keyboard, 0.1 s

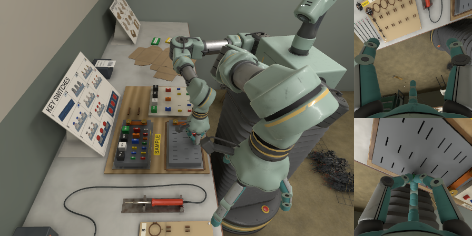R 103 686 572, -1 100 0, -2 0 100, 0, tips 0 -8 144, 4 6 144, -5 6 143. L 148 401 201, 0 100 0, -21 0 98, 142, tips 0 82 147, 71 -41 147, -71 -41 147. Base. Camera 754, 3 70 72, 100 -4 0

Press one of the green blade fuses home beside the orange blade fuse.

R> f5 z49
